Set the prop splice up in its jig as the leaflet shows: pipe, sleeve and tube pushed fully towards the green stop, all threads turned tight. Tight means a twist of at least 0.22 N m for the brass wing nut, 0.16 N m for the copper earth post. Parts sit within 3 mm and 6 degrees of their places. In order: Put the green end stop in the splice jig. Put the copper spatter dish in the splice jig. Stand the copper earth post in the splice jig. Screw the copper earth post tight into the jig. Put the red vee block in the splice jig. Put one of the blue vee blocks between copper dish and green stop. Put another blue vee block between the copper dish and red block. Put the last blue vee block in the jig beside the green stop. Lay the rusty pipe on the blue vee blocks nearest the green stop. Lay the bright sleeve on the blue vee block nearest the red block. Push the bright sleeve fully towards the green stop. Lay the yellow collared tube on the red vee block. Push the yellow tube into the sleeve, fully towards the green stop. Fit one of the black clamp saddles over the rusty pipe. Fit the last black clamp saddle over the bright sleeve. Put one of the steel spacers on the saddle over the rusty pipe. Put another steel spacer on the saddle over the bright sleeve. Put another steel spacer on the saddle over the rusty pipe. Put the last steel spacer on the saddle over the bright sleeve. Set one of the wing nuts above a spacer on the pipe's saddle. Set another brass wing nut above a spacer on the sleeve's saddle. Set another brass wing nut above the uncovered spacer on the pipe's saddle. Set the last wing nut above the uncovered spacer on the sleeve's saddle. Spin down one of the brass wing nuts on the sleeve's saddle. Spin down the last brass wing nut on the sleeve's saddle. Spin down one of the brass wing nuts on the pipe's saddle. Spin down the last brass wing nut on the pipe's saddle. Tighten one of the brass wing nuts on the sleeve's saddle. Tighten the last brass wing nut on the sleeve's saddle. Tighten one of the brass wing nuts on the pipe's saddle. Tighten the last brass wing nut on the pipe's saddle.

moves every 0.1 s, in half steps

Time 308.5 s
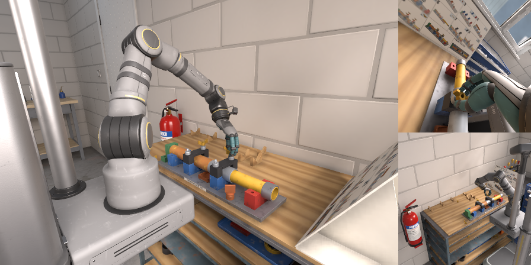C516 R527568423503600497527496404018t512524605i518555605m504555605e463482408

Rt501496500i499505500m500503500
Ri499503500m500502500
Ri500500501
Ri500499500
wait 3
R502490498
R502472498
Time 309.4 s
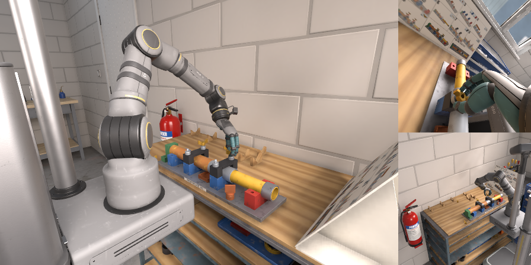C516 R527568423503600497527496404024t513521605i518557605m503557605e463482408

R492454504500498500500t500495500i500505500m500505500
R473442511500496500500
R443448523500492500500
R412466536500486502500i500502500m500502500
R390486547500482502500
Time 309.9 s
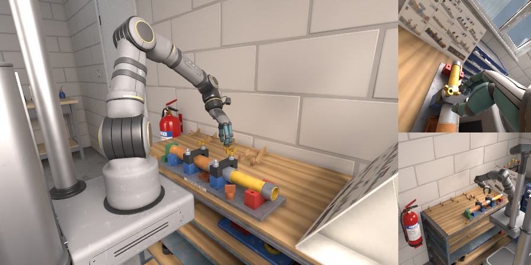C516 R520558427504600497531496405033t512516605i518562605m503562605e460477401

R377496552500480502500
R373500552500480502500
R373500552500480502500
R373502552502480504500
R375506556502480504500
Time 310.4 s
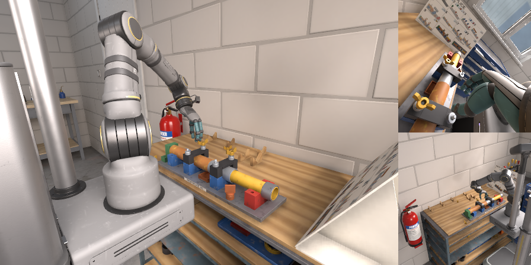C516 R496558437503600498543497410034t512516605i518563605m503563605e453475396

R379512560502480504500
R385522567500482502500
R392532573500482502500
R400544579500482502500
R408554586502480504500e447558564
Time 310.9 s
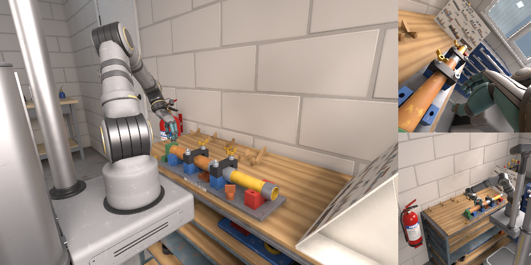C516 R470563452502600498557497418034t512516605i518563605m503563605e445480404

R414562588502480504500
R418564590502482504500
R420566590502482502500
R426568587502482502500
R430570581502484502500
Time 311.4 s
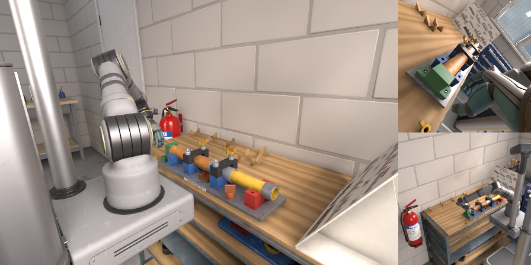C516 R452576471501600499567498426034t512516605i518563605m503563605e435497418

R445566563502486502500
R466558540
R487544519
R498524508
hold
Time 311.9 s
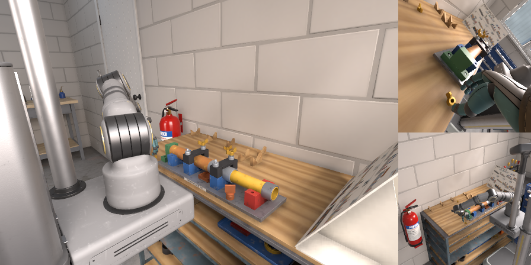C516 R444587479500600499572499430034t512516605i518563605m503563605e433510424

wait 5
R504498498
hold
hold
R502498500
hold
hold
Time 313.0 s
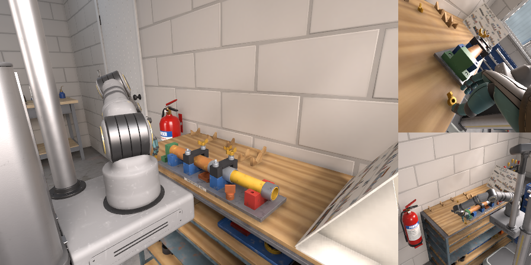C516 R444587479500600499572499430034t512516605i518563605m503563605e433510424

R502510498
R502520498502500502500
R502532498
R502536500
R502534500
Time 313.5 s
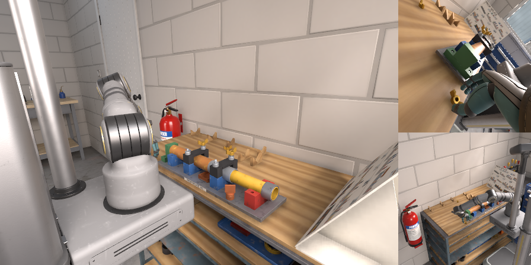C516 R444591479500600500571500430034t512516605i518563605m503563605e433511425

R502528500
hold
hold
hold
Rt500504500i500497500m500497500
Rt500506500i500495500m500495500
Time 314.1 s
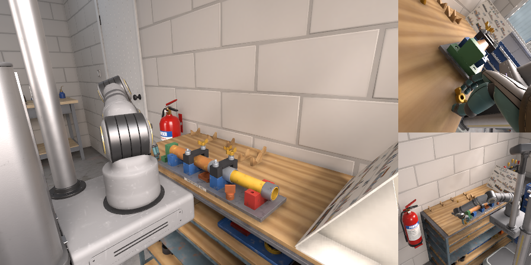C516 R444595479500600500572500430033t513517605i518562605m503562605e433513426

Rt500506500m500495500
Rt500506500i500495500m500495500
Rt500505500i500495500m500495500
Rt500504500i500495500m500495500
Rt500505500i500495500m500495500
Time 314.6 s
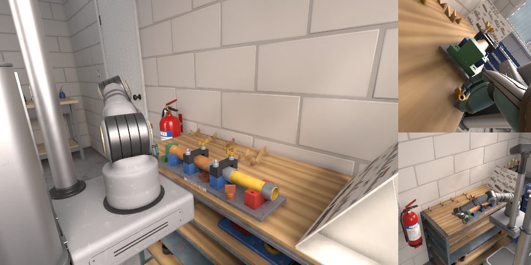C516 R444595479500600500572500430017t513525605i518554605m503554605e433513426

Rt500505500i500495500m500495500
Rt500500499i500499500m500495500
Rt500504498i500497499m500499499
Rt501510497i500494498m500498498
Rt501515496i500492497m500498498
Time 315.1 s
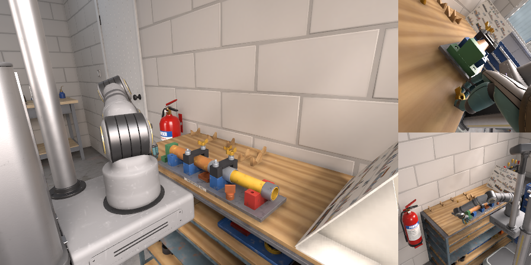C516 R444595479500600500572500430013t513526604i518552605m503551605e433513426

Rt501512497i500494498
R502486498t501510497m500497499
R502474498i499493498
R502464498m501496499
R502464500
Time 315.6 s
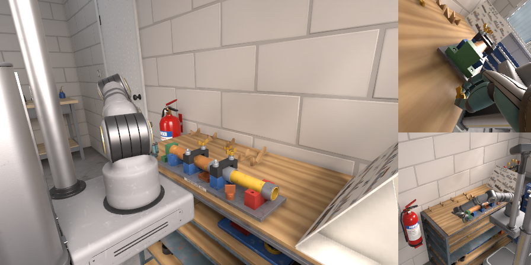C516 R444592479500600500571500430011t513528604i518552605m503552605e433512425

R502474500t500510497
Rm500496498
Rt500511497i499492497
Rm500495498
hold
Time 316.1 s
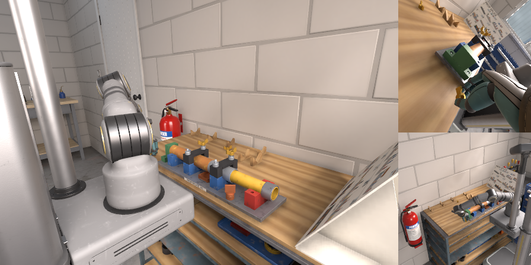C516 R444589479500600500572500430011t513528604i518551605m503551605e433510425

Rt501512496
R504490494500498500500t501513496
R513478487500496500500
R525456473500492500500i499492497
R540436458500488500500
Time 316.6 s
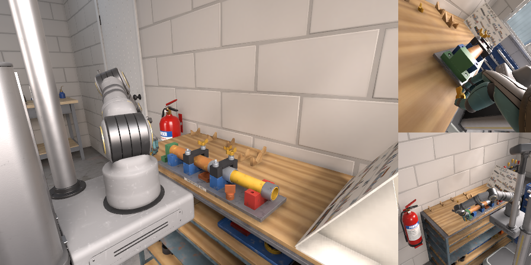C516 R446586478500600500573500432011t513528604i518551605m503551605e433506423

R551416444498484500500
R559406435498482500500
R567404429498480498500
R576412424498478498500
R584426418500474498500
